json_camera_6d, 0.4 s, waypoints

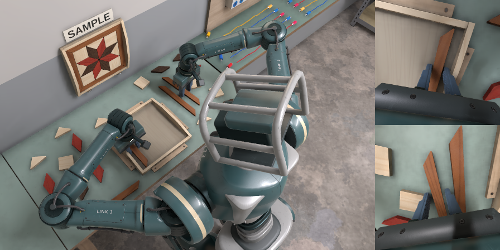R -9 -141 1320, -6 54 84, -65 61 -44, 33. L -195 82 1155, 4 45 89, -74 61 -28, 26. Base. Camera 1051, 6 -54 -84
{"right": {"position": [-0.009, -0.141, 1.320], "rotation": [0.755, 0.576, -0.314, -0.653, 0.614, -0.443], "gripper": 0.033}, "left": {"position": [-0.195, 0.082, 1.155], "rotation": [0.672, 0.647, -0.361, -0.739, 0.613, -0.279], "gripper": 0.026}, "base": [0.000, 0.000, 0.000]}

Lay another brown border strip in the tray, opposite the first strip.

{"right": {"position": [-0.009, -0.141, 1.320], "rotation": [0.755, 0.576, -0.315, -0.653, 0.614, -0.443], "gripper": 0.013}, "left": {"position": [-0.195, 0.082, 1.155], "rotation": [0.672, 0.647, -0.360, -0.739, 0.613, -0.279], "gripper": 0.026}, "base": [0.000, 0.000, 0.000]}
